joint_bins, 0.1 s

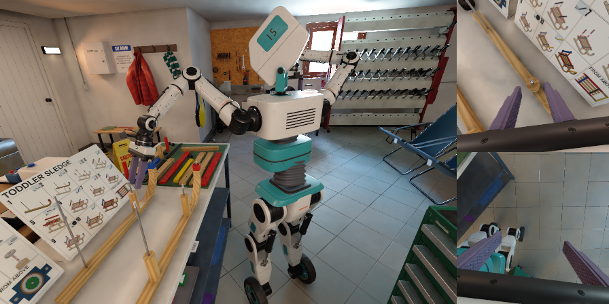R joints -2 131 33 110 -41 97 -143, 320 -300 367, 0 0 -100, 0 -100 0, 128. L joints 129 18 102 110 -118 -32 -5, 143 700 150, -16 39 -91, 92 38 1, 48. Torso joints 387. Base. Camera -707 680 602, 82 -41 -40, -46 -89 -4

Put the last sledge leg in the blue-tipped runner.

128 128 128 128 128 128 128 255 129 126 126 128 127 126 127 95 128 128 128 128
